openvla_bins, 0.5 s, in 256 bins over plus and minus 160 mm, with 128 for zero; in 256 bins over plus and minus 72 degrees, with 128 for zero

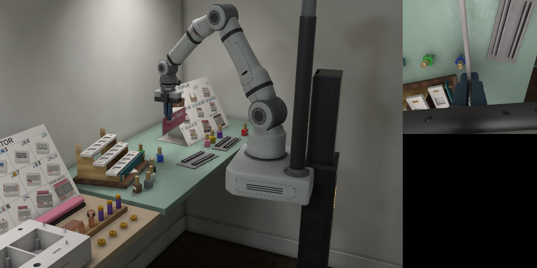R -147 -73 2162, -1 96 28, 94 11 -33, 4. Camera 807, 1 -95 -31

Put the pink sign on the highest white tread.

45 125 62 127 123 128 0
